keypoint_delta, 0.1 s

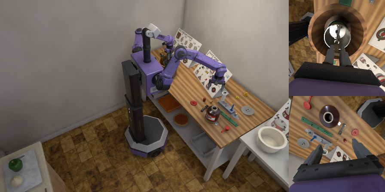R 538 1240 1235, 0 100 0, -97 0 26, 94. L 207 1317 1783, 3 100 -7, 87 1 49, 21. Base. Camera 2335, -3 73 69, 100 4 0

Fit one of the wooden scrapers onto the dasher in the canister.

R500500500 L507506506477500485512499506 B500500500
